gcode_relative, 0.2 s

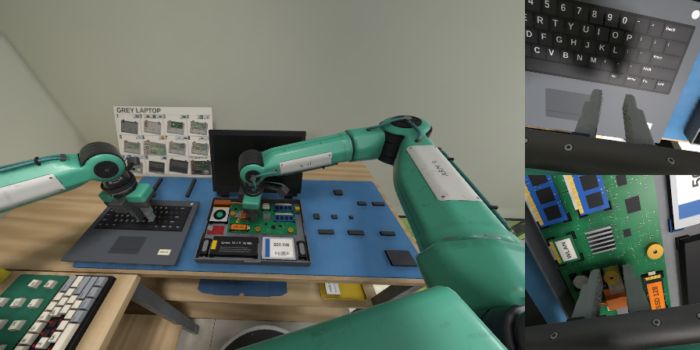R 501 -75 839, 1 0 -100, -94 34 -1, 25. L 521 255 896, 0 -1 -100, -26 -97 1, 26. Base. Camera 137 -18 1341, 73 -17 -66, -23 -97 0

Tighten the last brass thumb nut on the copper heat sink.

T1 G91 G1 X0.3 Y0.3 Z-0.2 A0.0 B-0.1 C25.7 S24.6
